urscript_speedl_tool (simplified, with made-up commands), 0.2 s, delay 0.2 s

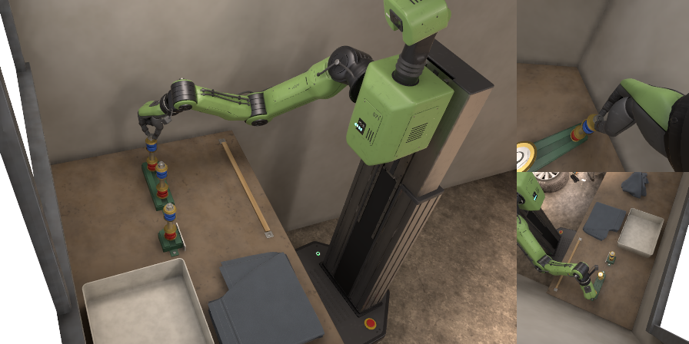R -204 1124 1174, -1 100 1, -88 -1 47, 5, tips 16 33 124, 16 60 125, 7 45 63, -10 43 56. Base. Camera 2109, 8 73 68, 99 -11 0

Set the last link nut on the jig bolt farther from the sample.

speedl(in_tool([0.000, 0.000, 0.000, 0.00, 0.00, 0.00]), a=5)
rq_move(225)
set_thumb([-0.030, 0.001, 0.000])
set_index([0.025, 0.000, 0.000])
set_middle([0.000, 0.000, 0.006])
set_ring([0.000, 0.000, 0.005])
set_base([0.000, 0.000, 0.00])
